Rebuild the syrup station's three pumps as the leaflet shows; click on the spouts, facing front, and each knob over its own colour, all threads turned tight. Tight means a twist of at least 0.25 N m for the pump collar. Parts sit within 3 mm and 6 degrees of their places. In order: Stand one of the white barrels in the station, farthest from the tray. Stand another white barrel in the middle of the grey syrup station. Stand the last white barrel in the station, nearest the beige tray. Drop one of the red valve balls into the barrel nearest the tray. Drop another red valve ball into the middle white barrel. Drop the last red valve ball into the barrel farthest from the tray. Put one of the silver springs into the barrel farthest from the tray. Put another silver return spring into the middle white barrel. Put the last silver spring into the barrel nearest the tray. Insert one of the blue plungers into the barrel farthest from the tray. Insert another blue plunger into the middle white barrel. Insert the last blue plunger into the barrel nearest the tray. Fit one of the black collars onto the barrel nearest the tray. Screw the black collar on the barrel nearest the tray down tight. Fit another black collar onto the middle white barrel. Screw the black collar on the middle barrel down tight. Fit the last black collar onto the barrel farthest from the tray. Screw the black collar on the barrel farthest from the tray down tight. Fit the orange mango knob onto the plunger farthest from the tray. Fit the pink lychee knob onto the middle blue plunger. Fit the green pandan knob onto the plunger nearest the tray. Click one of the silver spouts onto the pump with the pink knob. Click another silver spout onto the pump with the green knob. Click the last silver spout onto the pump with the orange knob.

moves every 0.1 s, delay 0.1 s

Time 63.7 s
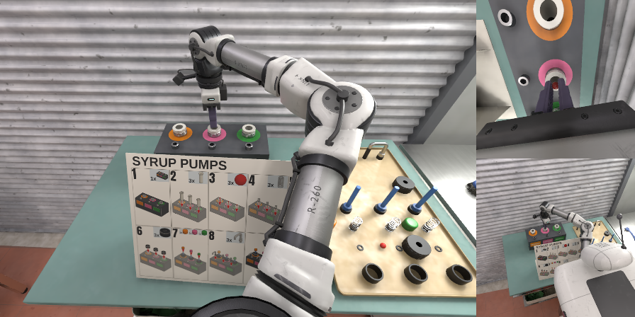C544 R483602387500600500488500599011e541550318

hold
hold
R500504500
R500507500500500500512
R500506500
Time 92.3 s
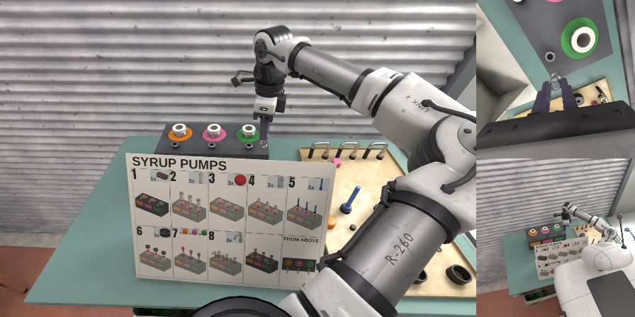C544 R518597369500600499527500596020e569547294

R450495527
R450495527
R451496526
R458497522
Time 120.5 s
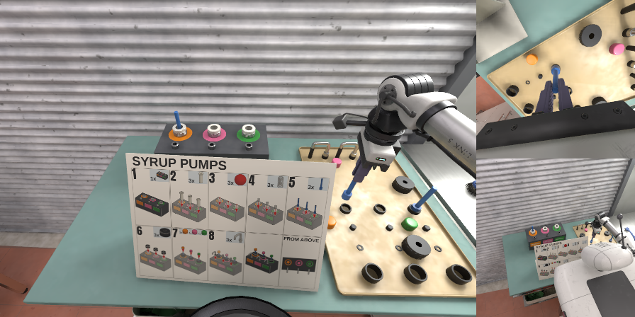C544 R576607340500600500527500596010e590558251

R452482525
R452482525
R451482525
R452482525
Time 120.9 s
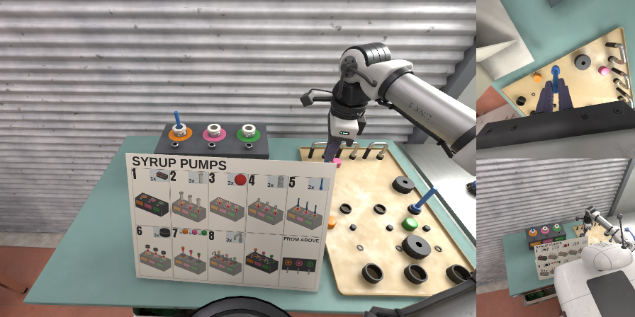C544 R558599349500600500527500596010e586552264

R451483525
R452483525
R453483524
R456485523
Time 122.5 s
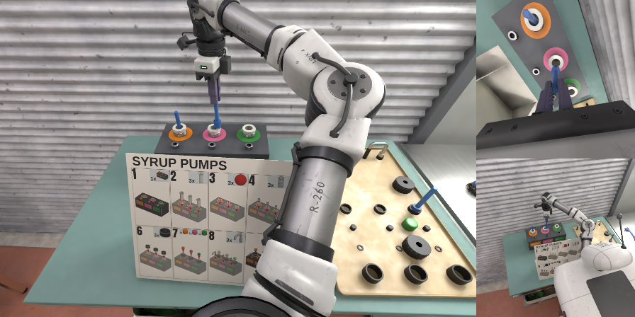C544 R485582386501600499527500596010e538542316

R500500501
hold
hold
R500502500
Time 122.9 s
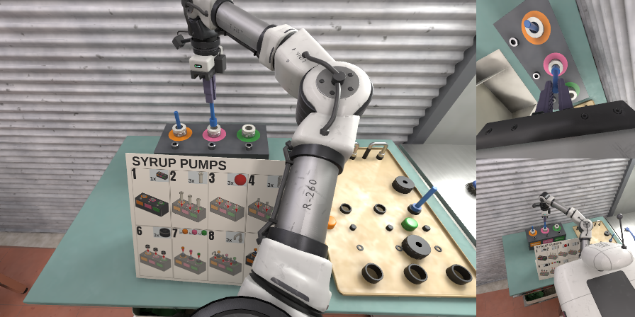C544 R483582387500600500527500596010e536542317

R501504500
R501507500
R500509500
R500507500
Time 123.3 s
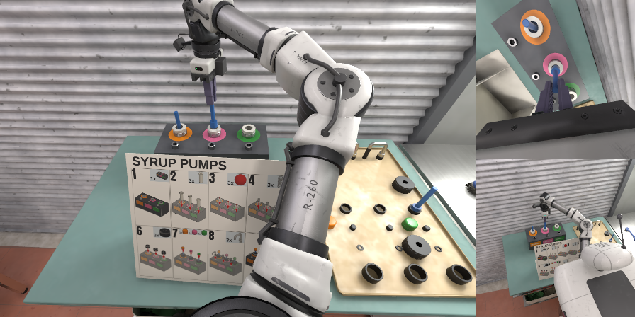C544 R483584387500600500527500596010e537543317

hold
hold
hold
R500509500
R500518500
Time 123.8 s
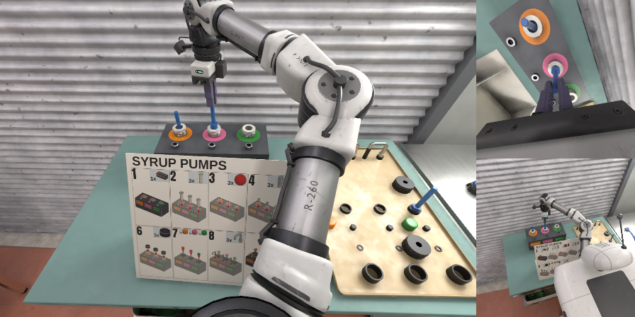C544 R483585387500600500527500596010e537544317

R500524500
R500523500
R500518501
R500513500500500500518
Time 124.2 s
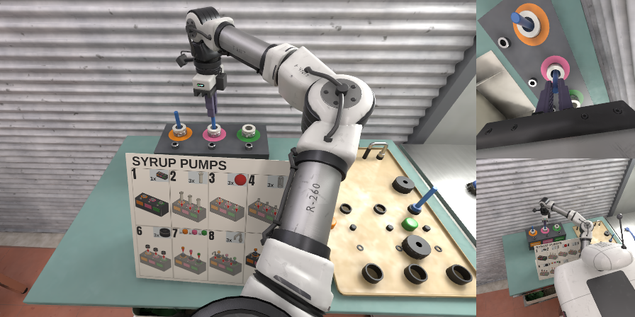C544 R483594387500600500527500596010e539547318

R500506500
hold
hold
hold
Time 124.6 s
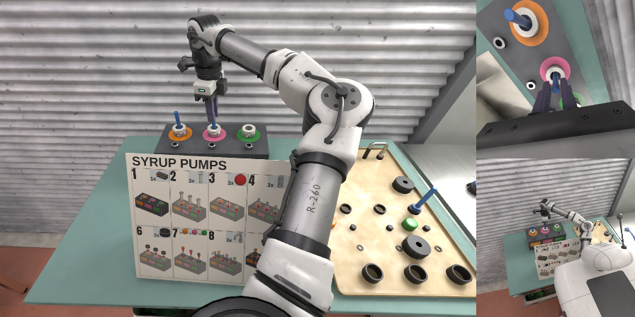C544 R483597387501600500527500596026e540549318

hold
R500500500
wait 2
R502485499
R506472498
R518473493
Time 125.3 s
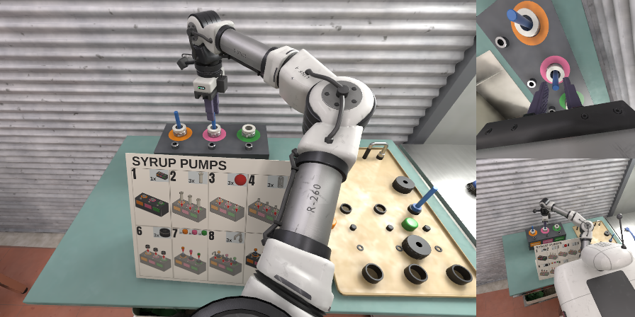C544 R484593387500600500527500596028e540548317

R532486488
R545498485
R551506483
R554510481
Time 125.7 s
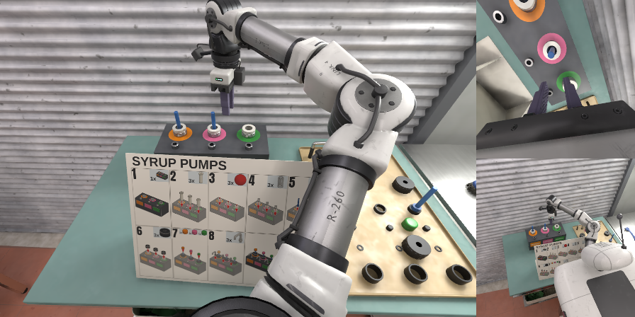C544 R498588382500600500527500596028e548544311

R554510481
R554510481
R553510482
R553510482
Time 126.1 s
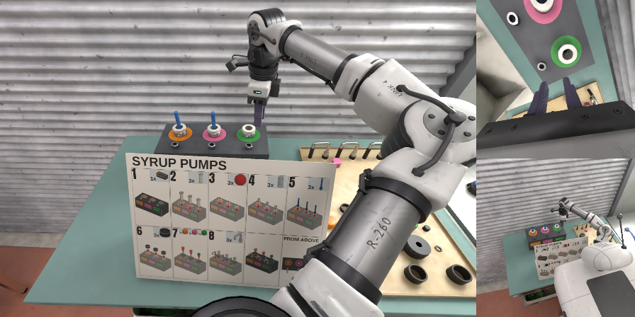C544 R520592375500600500527500596028e564546299

R554509482
R554509481
R554510481
R553510481e519505468
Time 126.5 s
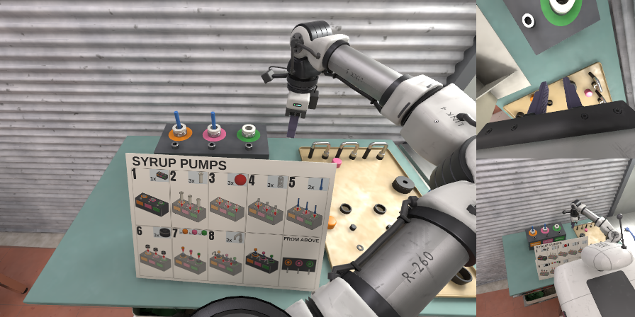C544 R542596367500600500527500596028e576549286

R553509481
R553509481
R554510482
R554510482
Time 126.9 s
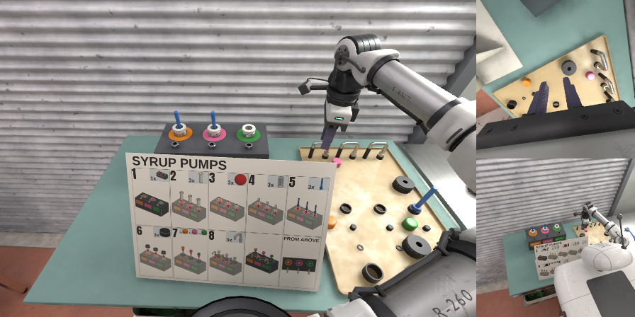C544 R564600360500600500527500596028e583552273

R554510481
R553510481
R553510481
R553509482
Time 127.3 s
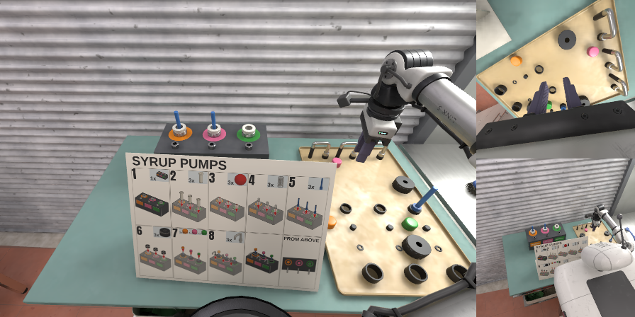C544 R586604352500600500527500596028e588556263

R553509482
R554509481
R554510481
R553510481
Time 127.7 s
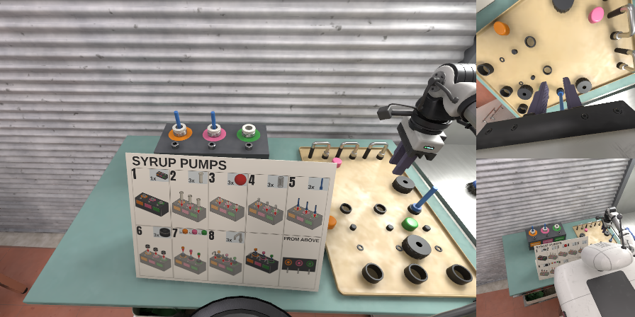C544 R608608344500600500527500596028e590559257

R552509482
R546508484
R536506488
R520504493
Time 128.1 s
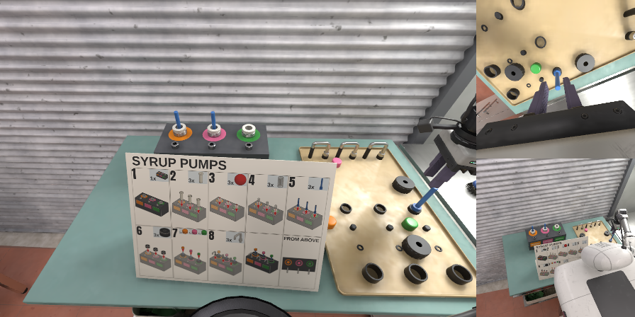C544 R628611337500600500527500596028e591563255

R507501498
hold
hold
hold
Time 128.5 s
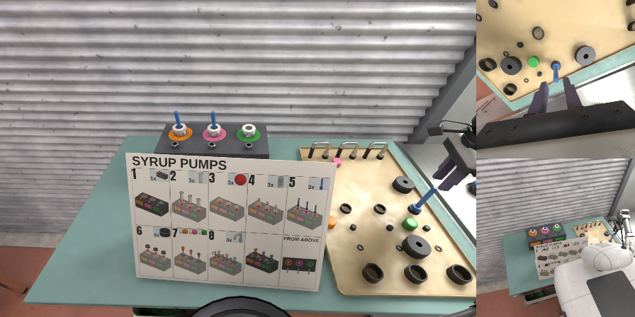C544 R631612336500600500527500596028e591563256

R501510500
R501520500
R501524500
R500520500500500500472
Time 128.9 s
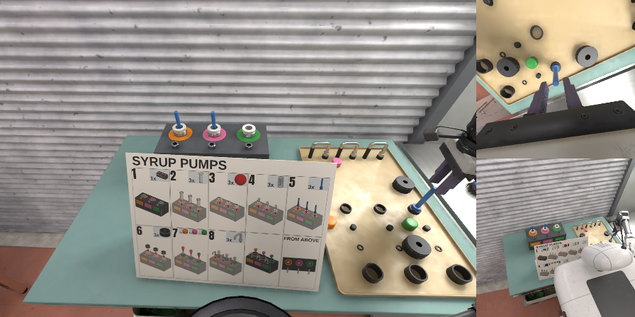C544 R632617336500600500527500596028e591565256

R500513500
R500506500
hold
hold
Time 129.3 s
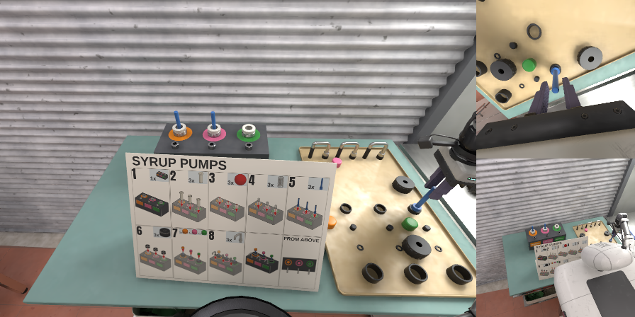C544 R632622336500600500527500596019e592568255

hold
hold
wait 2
R499483500
R497466501
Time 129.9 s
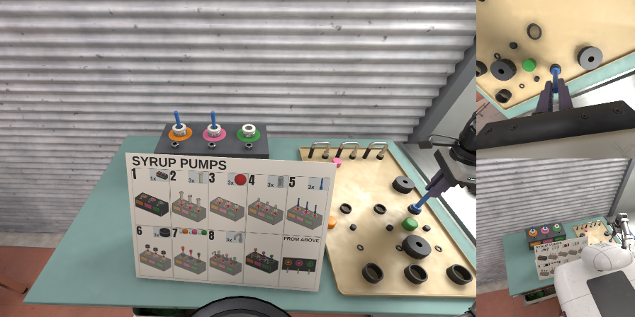C544 R632621336500600500527500596010e592568255

R486459505
R474465510
R461475517
R452483521
